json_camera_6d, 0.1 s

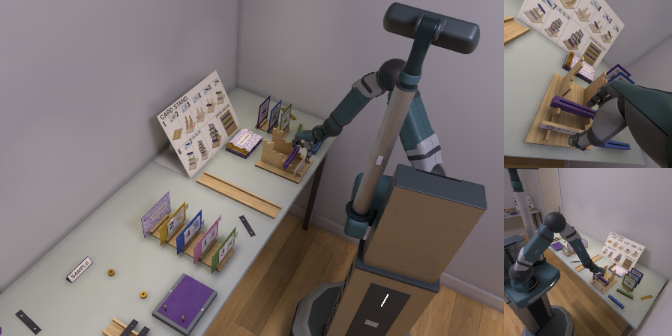R 206 -66 1781, -7 72 69, -63 -57 53, 44, tips 16 6 125, 15 87 126, 6 43 73. Base. Camera 1279, 7 -72 -69
{"arm": {"position": [0.206, -0.066, 1.781], "rotation": [-0.775, 0.400, -0.489, -0.628, -0.572, 0.528], "gripper": 0.044, "thumb": [0.016, 0.006, 0.125], "index": [0.015, 0.087, 0.126], "middle": [0.006, 0.043, 0.073]}, "base": [0.000, 0.000, 0.000]}

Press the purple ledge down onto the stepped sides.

{"arm": {"position": [0.206, -0.066, 1.781], "rotation": [-0.775, 0.399, -0.490, -0.628, -0.572, 0.528], "gripper": 0.048, "thumb": [0.015, 0.003, 0.124], "index": [0.016, 0.091, 0.125], "middle": [0.006, 0.043, 0.074]}, "base": [0.000, 0.000, 0.000]}
